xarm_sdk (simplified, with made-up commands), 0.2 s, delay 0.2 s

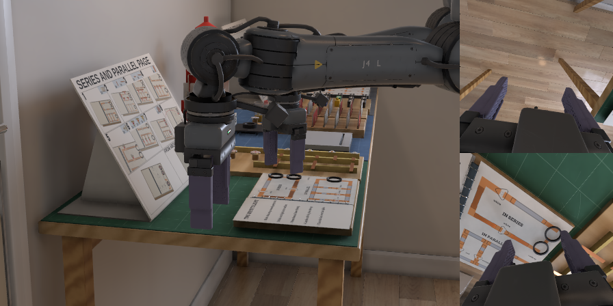R 403 -146 58, -1 2 -100, 71 -71 -2, 80. L 429 420 146, 0 0 -100, 0 -100 0, 94. Base. Camera 214 1330 466, 20 -95 -25, -98 -20 0
right.set_servo_cartesian([403.1, -146.2, 58.2, -178.8, -0.2, 44.9])
right.set_gripper_position(720)
left.set_servo_cartesian([429.4, 419.6, 146.4, 180.0, 0.0, 0.0])
left.set_gripper_position(850)
base.move(0.0, 0.0, 0.0)

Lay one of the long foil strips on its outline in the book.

right.set_servo_cartesian([425.0, -233.6, 54.2, -179.9, 0.0, 11.8])
left.set_servo_cartesian([429.2, 419.4, 146.3, 180.0, 0.0, 0.0])
base.move(-0.1, 0.0, 0.0)
